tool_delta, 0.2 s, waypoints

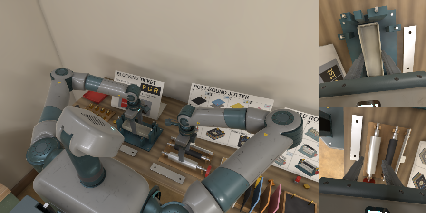R 100 889 611, 0 100 -1, 46 1 89, 60. L -147 944 829, 0 100 0, -46 0 -89, 55. Base. Camera 992, -1 68 73, 100 2 0

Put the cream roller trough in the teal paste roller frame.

R500500500 L500500500500500500490 B500500500
